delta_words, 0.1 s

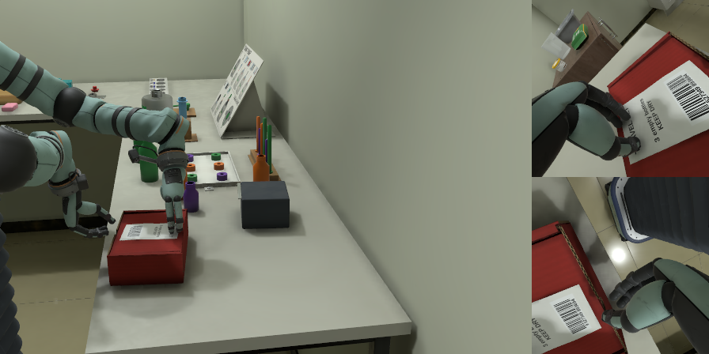R -324 522 1152, 71 54 46, -57 82 -8, 13, tips 13 26 105, 18 52 105, 4 52 105. L -191 525 1165, 0 100 0, -27 0 96, 23, tips 13 -21 104, 18 -57 105, 4 -57 105. Base. Camera 1383, 0 34 94, 100 0 0

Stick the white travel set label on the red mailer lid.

R left 6 down 21 away 1 tipaway 0 open 1t500501500i500501500m500501500 L left 1 down 5 away 1 tipaway 0 close 1t499499500i499499500m500499501 B500500500
